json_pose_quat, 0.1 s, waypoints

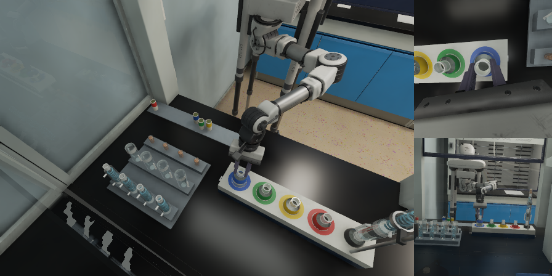R 831 175 160, 34 5 -94, 16 -99 0, 29. Base. Camera 1169 265 862, -47 -32 -82, -51 86 -4
{"arm": {"position": [0.831, 0.175, 0.160], "rotation": [0.012, -0.982, -0.077, -0.172], "gripper": 0.029}, "base": [0.000, 0.000, 0.000]}

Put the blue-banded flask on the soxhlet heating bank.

{"arm": {"position": [0.831, 0.176, 0.135], "gripper": 0.024}}
